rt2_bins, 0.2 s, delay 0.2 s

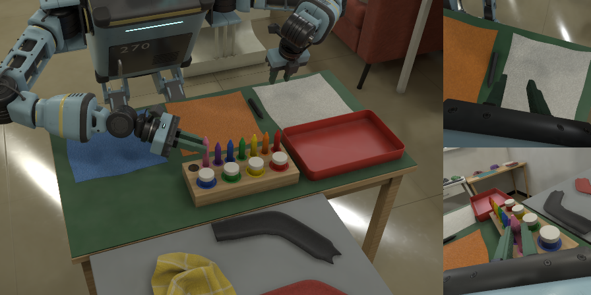R 594 4 868, 45 85 -27, 89 -46 1, 15. L 387 316 870, -34 0 -94, 0 100 -1, 37. Base. Camera 1518 -305 1731, -70 27 -67, 35 94 1

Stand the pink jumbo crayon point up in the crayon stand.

0 128 128 124 128 128 128 233 128 128 128 128 128 128 170 128 128 128
